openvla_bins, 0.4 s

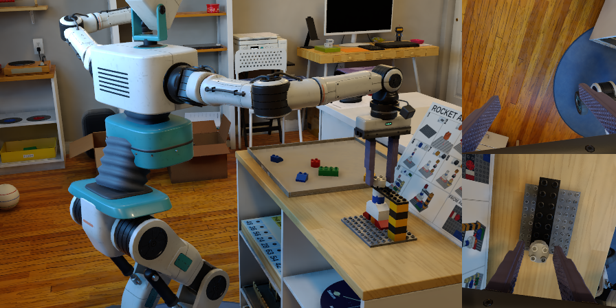R 381 63 1399, 3 95 31, -96 11 -24, 46. L -340 -315 2246, 3 95 32, 67 22 -71, 128. Base. Camera 640, -3 -95 -32

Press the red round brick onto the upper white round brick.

128 124 127 128 128 128 100 128 128 128 128 128 128 255 128 128 128
